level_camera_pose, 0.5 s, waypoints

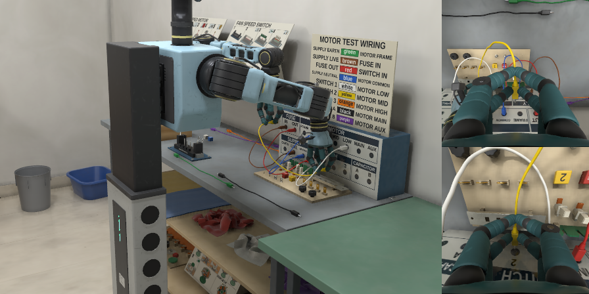R 354 574 1756, 9 99 -11, -52 14 84, 0, tips 18 -4 130, 19 5 130, -19 10 131, -19 -12 131. L 173 419 1822, 0 100 0, -51 0 86, 0, tips 18 4 131, 19 -6 132, -19 -10 130, -19 11 130. Base. Camera 1437, 0 27 96, 100 -1 0
R588644689509599489448514584000t500500500i500500500m500500500r500500500 L543605705500600500449500586000t500500500i500500500m500500500r500500500 B500500500

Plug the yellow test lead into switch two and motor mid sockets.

R591643691509599489447514584000t500523485i500466474m500463473r500538473 L543605706500600500449500586000t500472480i500539469m500535475r500464475
